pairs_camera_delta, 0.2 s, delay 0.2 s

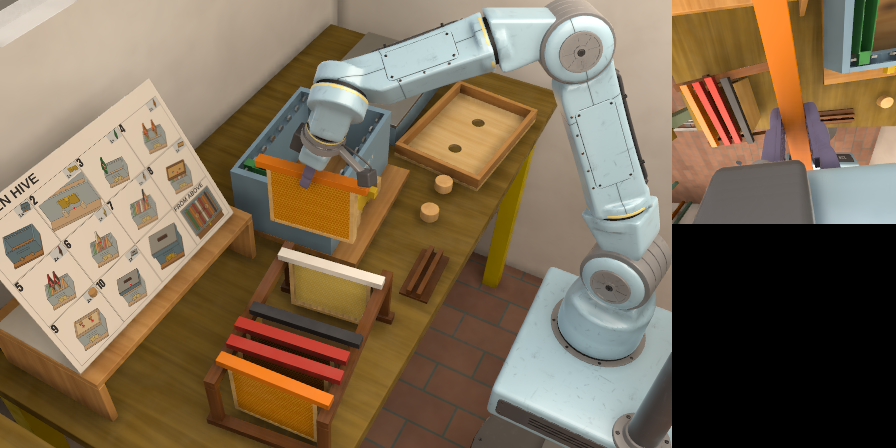R -47 -74 1187, -28 59 76, 37 -66 65, 20. Camera 1125, 0 -70 -72

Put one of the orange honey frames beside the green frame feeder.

position x=-17 y=-67 z=+67 rotation rx=+0.2 ry=+0.8 rz=+0.9 grip=-6
